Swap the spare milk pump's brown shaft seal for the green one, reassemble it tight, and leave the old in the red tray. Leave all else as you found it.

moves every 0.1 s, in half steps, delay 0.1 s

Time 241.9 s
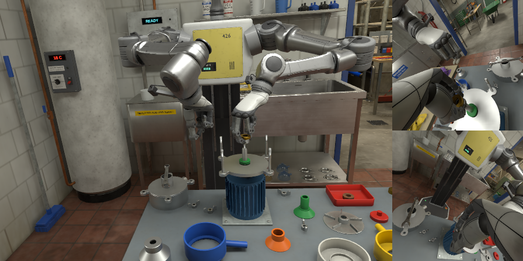C519 R496574450499600500542500591001t518539622i519564623m507548571r489545562e447511500 L532581462500600500577500564020t515470634i526434635m507433635r489454560e636527507

Rt498504498 Lt501477493
Rt498504498 Lt501477493
Rt498504499 Lt501477493
Rt498504499 Lt501477493
Rt498504499 Lt501477493
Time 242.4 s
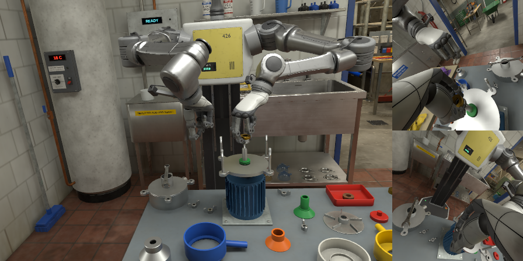C519 R496574450499600500542500591001t518539622i519564623m507548571r489545562e447511500 L532581462500600500577500564020t515470634i526434635m507433635r489454560e636527507

Rt498504499 L496498502t501477493
Rt498504499 Lt501477493
Rt498504499 Lt501477493
Rt498504499 Lt501477493
Rt498504499 Lt501477493
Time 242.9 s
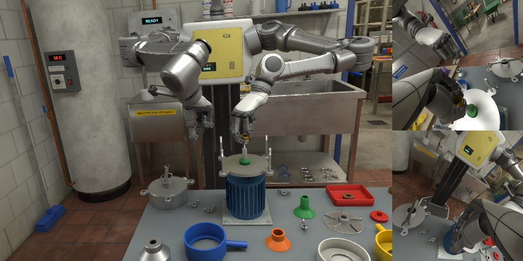C519 R496574450499600500542500591001t518539622i519564623m507548571r489545562e447511500 L532581462500600500577500564020t515470634i526434635m507433635r489454560e636527507

Rt498504498 Lt501477493
Rt498504498 L498500504t501477493
Rt498504498 L498506502t501477493
Rt498504499 L498512502t501477493
Rt498504499 L500518502t501477493
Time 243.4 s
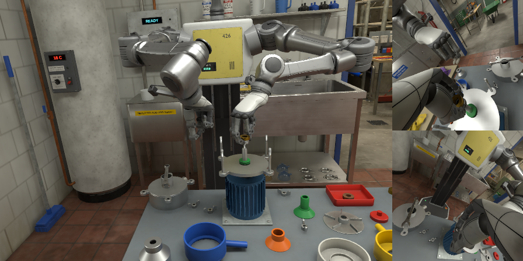C519 R496574450499600500542500591001t518539622i519564623m507548571r489545562e447511500 L532582462500600500577500564020t515470634i526434635m507433635r489454560e635527507

Rt498504499 L500522504t500477493
Rt498504499 L498526504t500477493
Rt498504499 L498528502t500477493
Rt498504499 L498532502t500477493
Rt498504498 L498536504t500477493
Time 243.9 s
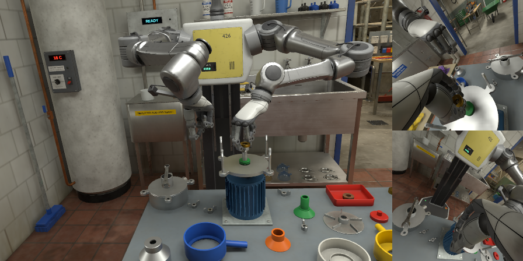C519 R496574450499600500542500591001t518539622i519564623m507548571r489545562e447511500 L532589462500600500577500564020t515470634i526434635m507433635r489454560e635531508

Rt498504498 L498532504t500477493
Rt498504499 L500530504t500477493e494514501
Rt498504499 L500524504t500477493
Rt498504499 L498514504t500477493
Rt498504499 L498506504t500477493
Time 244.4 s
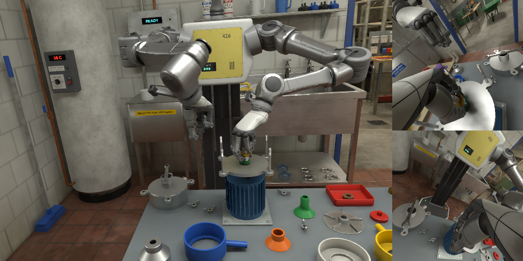C519 R496574450499600500542500591001t518539622i519564623m507548571r489545562e447511500 L532596462500600500577500564020t515470634i526434635m507432635r489454560e634536509

Rt498504499 Lt500477493
Rt498504498 Lt500477493
Rt498504498 Lt500477493
Rt498504498 Lt500477493
Rt498504499 Lt500488497i499505499m500507498
